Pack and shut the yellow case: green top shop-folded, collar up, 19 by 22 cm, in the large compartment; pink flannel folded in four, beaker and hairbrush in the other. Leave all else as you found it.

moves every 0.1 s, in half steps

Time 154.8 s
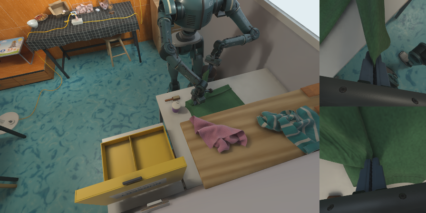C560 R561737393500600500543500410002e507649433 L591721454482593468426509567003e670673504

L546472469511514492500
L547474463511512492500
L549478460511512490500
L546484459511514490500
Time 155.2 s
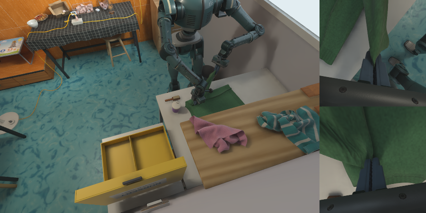C560 R561737393500600500543500410002e507649433 L602715446486596477434508575003e672665500

L544490459511514490500
L540496458509512491500
L540500456509512491500
L539502452509514493500
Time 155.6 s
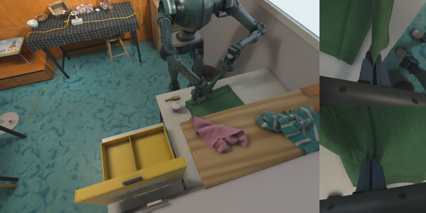C560 R561737393500600500543500410002e507649433 L611714437491599487443506582003e671661496

L541502449511514492500
L539504450511512490500
L537506450509512491500
L535508452509514491500
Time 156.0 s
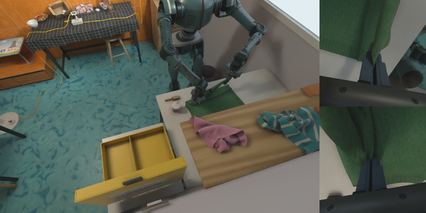C560 R561737393500600500543500410002e507649433 L620715425496600496451502587003e667658489

L531510453509512491500
L529516451505508493500
L529524449
L526532458
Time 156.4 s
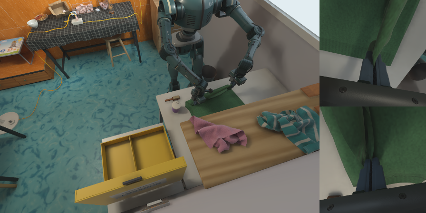C560 R561737393500600500543500410002e507649433 L626719415500600501457500590003e659657482

L520536469
L514536486503500493500
L510534502506500485500
L506532515506500483500e487504492
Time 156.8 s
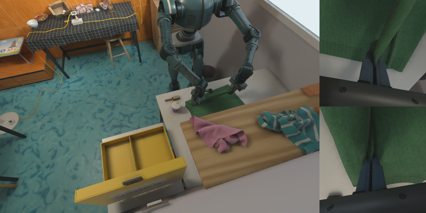C560 R561737393500600500543500410002e507649433 L630727411506600503457500590003e654659479

L504534524508500485500e489504496
L501532534508500485500
L498532543508500485500
L498520529505500491500
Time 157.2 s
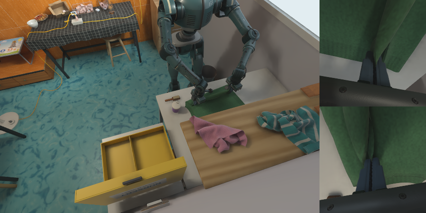C560 R561737393500600500543500410002e507649433 L630734418518598508457500590003e653661479

L498506510
hold
hold
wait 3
L500504500
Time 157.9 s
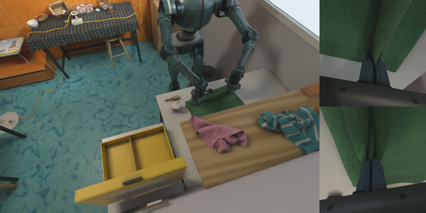C560 R561737393500600500543500410002e507649433 L630735420518598509457500590003e653662479

R500500500500500500522 L500508500500500498533
hold
hold
hold
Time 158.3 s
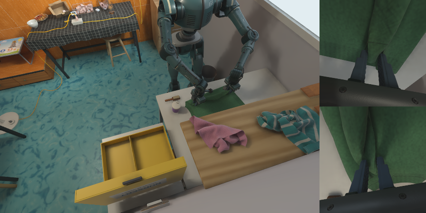C560 R561737393500600500543500410021e507649433 L630736420519598509457500590025e652662479

hold
hold
R500498500 L502498500
R500488500 L504486501
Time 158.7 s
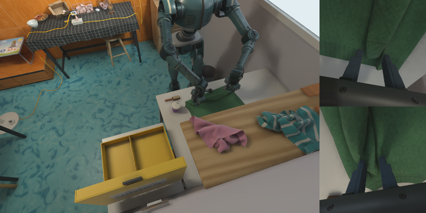C560 R561737393500600500543500410024e507649433 L630736420519598509457500590036e653662479

R500476500500500500504 L507472503
R500462500 L509458503
R500452500 L507450503500500502500
R498448500500504500500 L503446504499504504500
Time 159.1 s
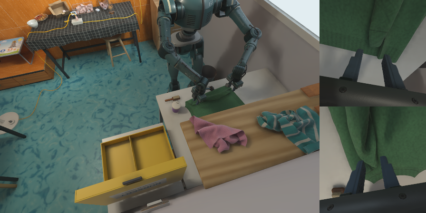C560 R561730393500600500543500410028e504645432 L631727420519598509457500590036e657659480

R496448503500506500503 L499444504497506507500
R491446505500506500500 L499444506497506509500
R487442508500506500500e471458498 L497442505497506509500
R483438511500508500500e471456498 L495440505499506508500
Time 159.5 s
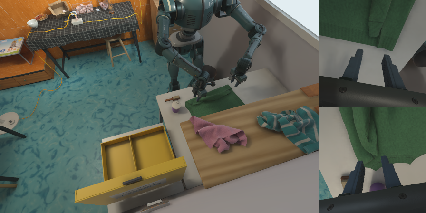C560 R559717394500600499539499408031e499637431 L631715421514599505461500592036e662654483

R480434513502508500500e464460501 L493438507499506508500e519470507
R478430515502506500500e460462506 L491436509497508509500
R472428518500506500504e457456508 L489432508497508509500
R470424519500508500500 L487428508497506509500
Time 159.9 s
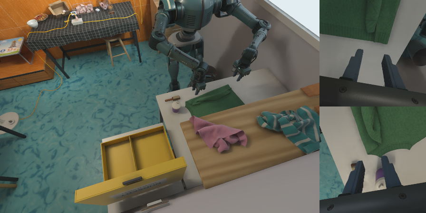C560 R554702397500600499534499406035e490628433 L629700423507600503467500594036e666648484

R467420521502508500500 L483424509497506509500
R465416523502506500500 L481424509497506509500
R465418523500506500500 L481428509497506509500
R478448515 L489454506
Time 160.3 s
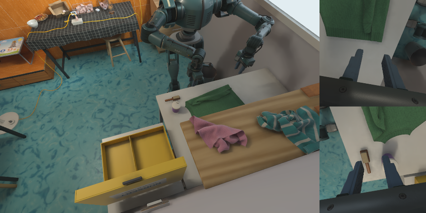C560 R546684402501600499529499404035e479619436 L625683425501600500471500596036e668642485

L496486503500502502500
hold
R502502498
hold
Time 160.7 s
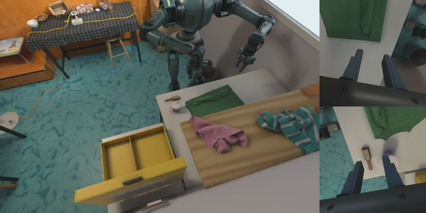C560 R545682403500600500528500404035e478618437 L625682425500600500472500596036e668642485

R500508500e502502500 L500508500e500502500
R500524500e502516500 L500524500e500518500
R500538500e502532500 L500538500e500532500
R500548500e502542500 L500548500e500542500
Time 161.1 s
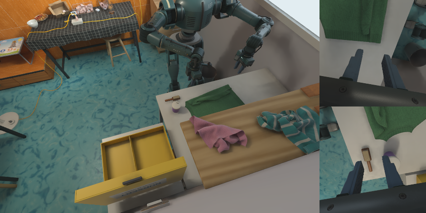C560 R545687403500600500528500404035e479622437 L625687425500600500472500596036e668645485

R500546500e502544500 L500546498e500544500
R502544500e500544500 L500544500e500544500
R502542500e500542500 L500542500e500542500
R500540500e500542500 L500540500e500542500
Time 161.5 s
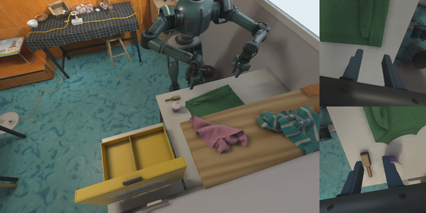C560 R546697403500600500528500404035e479632437 L625697425500600500472500596036e668655485

R500542500e500544500 L500542500e500544500
R500542500e500544500 L500542500e500544500
R500534500e500540500 L500536500e500538498
R500520500e500526502 L500520500e500526498
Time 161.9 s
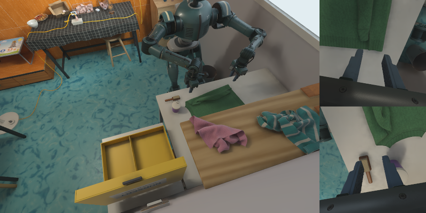C560 R546706403500600500528500404035e479641437 L625706425500600500472500596036e668665485

hold
hold
hold
hold
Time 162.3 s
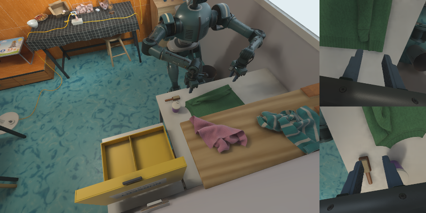C560 R546706403500600500528500404035e479642437 L625706425500600500472500596036e668666485

hold
B503501501
B513503506
B527505512
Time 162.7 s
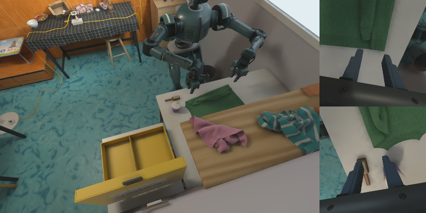C560 R549706400500600499530499404035e481642434 L628706423500600500471500596036e670666484

B540508519
B550511523
B555512525
B556512525
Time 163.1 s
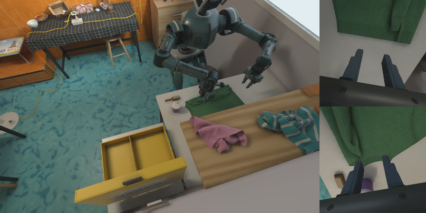C560 R570707379500600500536500407035e497642411 L647707408500600500464500593036e683666473

B551511523
B543509520
B531506515
B516503508
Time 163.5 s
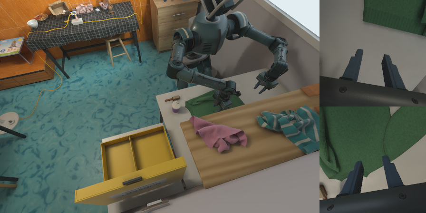C560 R587707364500600500541500409035e515642390 L662707397500600500459500591036e696666463

hold
hold
hold
hold
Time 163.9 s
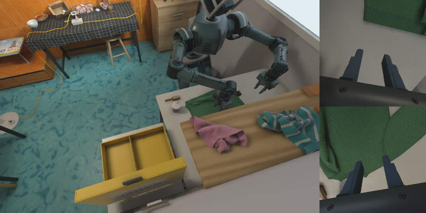C560 R586707365500600500541500409035e516642389 L662706398500600500459500591036e697666463

hold
hold
R487528484 L489528483
R477556465 L481558466
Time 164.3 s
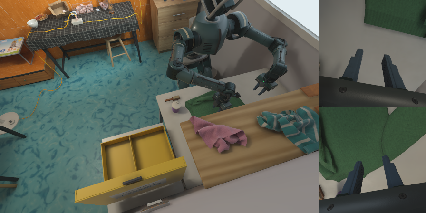C560 R585711362500600500541500409035e515644389 L661711395500600500459500591036e696667462

R474564459 L476568463
R478558463 L479560469
R483554466 L482556472
R489550465 L484552474
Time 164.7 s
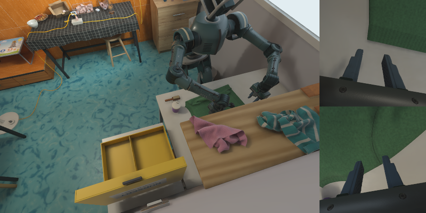C560 R581723354500600500541500409035e515651388 L656724388500600500459500591036e690673456

R493546469500502502500e519518495 L485548480500502500500
R500542472 L488544486
R506538473 L490540487
R510536472 L490534489498500500500
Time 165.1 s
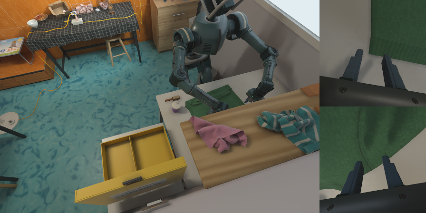C560 R581733347500600501540501409035e520656387 L653734385500600501460499591036e685677453

R509532478 L493530493
R508528485 L495528495
R504522489 L497524496
R501520496 L500520500
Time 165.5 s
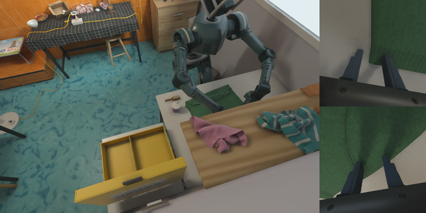C560 R583739344500600500541500409035e525660386 L652740384500600500459500591036e683680453

R500514500 L500514500
R500512500 L500510500
L500506500
hold
hold
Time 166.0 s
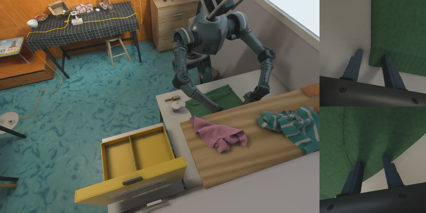C560 R583740344500600500540500409035e525662386 L652741384500600500459500591036e683681453

R500504502500500500490 L500502500500500500464
R500504502500500500490
R500504500500500500490
R498504500500500500490
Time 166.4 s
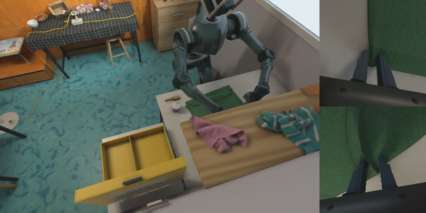C560 R583740344500600500541500409018e525662386 L652741384500600500459500591012e683681453

R498504500500500500490
R500502500500500500492
R500504500500500500494 L502502500
hold
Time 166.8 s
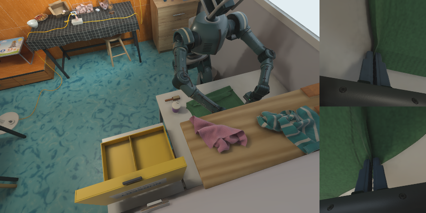C560 R583740344500600500541500409004e525662386 L652741384500600500459500591003e683681453

hold
hold
hold
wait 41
R497486505498500500500 L498488502493500497500
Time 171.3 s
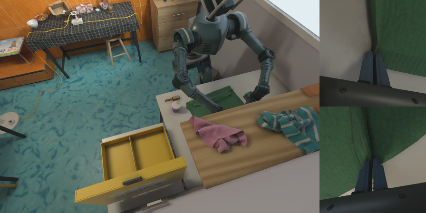C560 R583740344500600500541500409004e525662386 L652741384500600500459500591003e683681453

R494468511496500499500e474472502 L497476507485500492500e525486517
R492462517493500497495 L495472509480500491500
R491468522493500497500 L494476511481500493500
R490476526493500497500 L492484515481500493500
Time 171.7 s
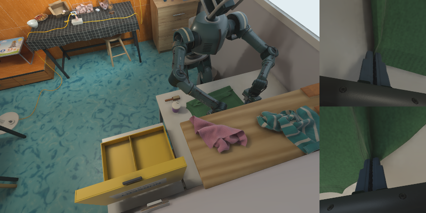C560 R581733348502600495541495409003e518656387 L652736386506599487460515590003e689679457

R488478528493500495500 L492486517480500491500
R487482532493500495500 L491488520480500491500
R485488535491500497500 L491494520480500491500
R485498535493500497500 L491500522480500491500
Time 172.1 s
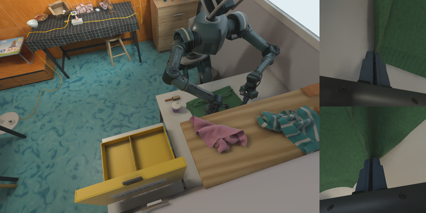C560 R578729355505599489540488409003e509653389 L650734390513595471461531587003e693679462

R485506535495500497500e469490511 L491502522480500491500
R487510532493500497500e473492510 L491504520480500491500
R488514530494500499500 L491508520478500491500
R489518524 L492508517478500491500
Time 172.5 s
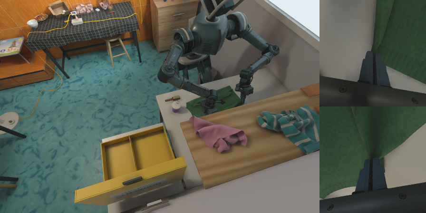C560 R575731362507599484540483410003e503652391 L648734395519588457464547580003e695682466

R489520522 L494508515481500493500
R490524518 L494510513483500492500
R494524515 L496510511483500492500
R497516509 L497506507489500496500
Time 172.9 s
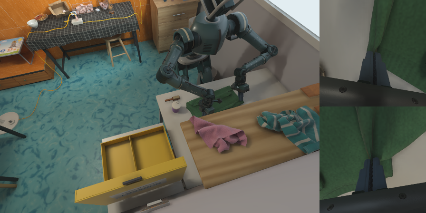C560 R573736366507599485540483410003e502654392 L646736398524580445467560573003e696686469

hold
L500502500
hold
hold
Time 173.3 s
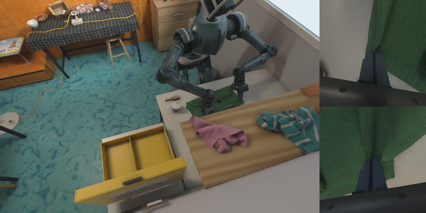C560 R573737366507599485540483410003e501655392 L646737398525579444468561572003e696686470

hold
hold
R498500500
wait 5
R497500509 L499500504
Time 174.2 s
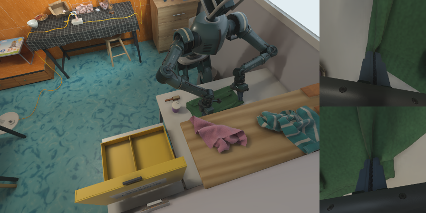C560 R572737367507599485540483410003e501655392 L646737398525579444467561572003e696686470

R494502515 L496502511500500498500
R494502513 L496504511
R497502509 L497502507500500500513
hold
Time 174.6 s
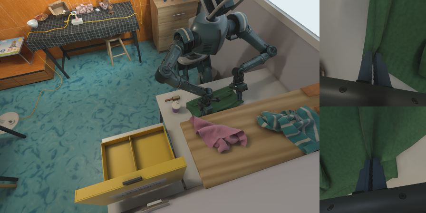C560 R572737369507599484540483410003e500655393 L645737400525579444468561572010e696687470

hold
R500500500
L500500502
L497500507e502494500
L494500513
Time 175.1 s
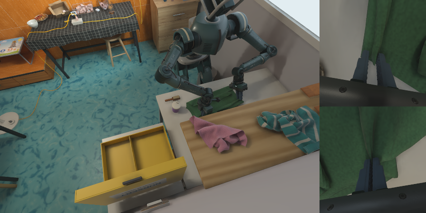C560 R571737369507599485540483410003e500655393 L645737400525579444468561572016e696686470

L489500520
L488502526
L491500524
L494494517500500500507
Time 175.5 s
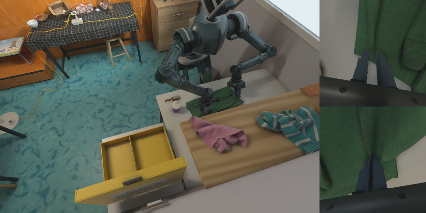C560 R571737369507599485540483410003e500655393 L643737405525579444468561572016e696687471

L497480507507500503500
L499460496513500506509
L503444491517500508500
L505438491517500508510
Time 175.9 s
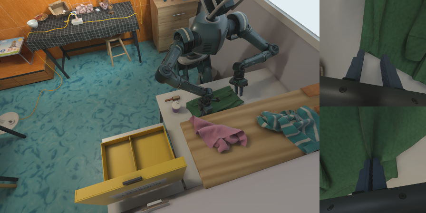C560 R571737369507599484540483410003e500654393 L643729405522584451466554577030e697683469

L511444490515500506500
L521452491515500506511
L531456493515500506500
L542460496513500506511
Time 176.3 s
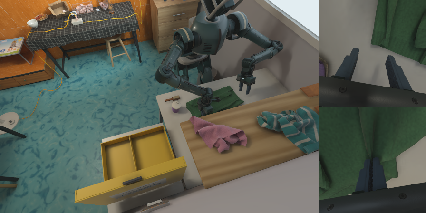C560 R572737369507599485540483410003e500654393 L647718404517590461463543583050e699675469

L552464496513500506500
L552470496513500506500
L534482497
hold
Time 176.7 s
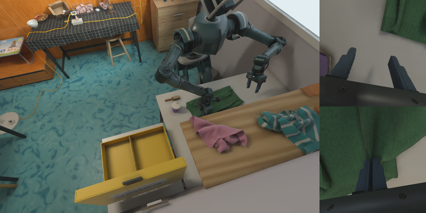C560 R572737369507599484540483410003e500654393 L657711403513594469462534586060e703671473

hold
hold
L491506481503512493500
L483510464506524489500e480488462
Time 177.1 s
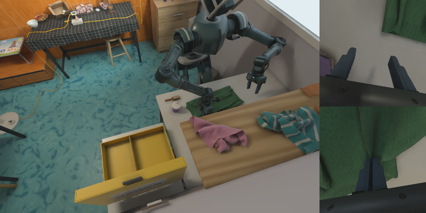C560 R572737369507599484540483410003e500654393 L656712400515594469469534589060e702671471

L479510457506530487500e476490459
L482508458504530487500e474494461
L482510458504528487500
L480510459504528487500
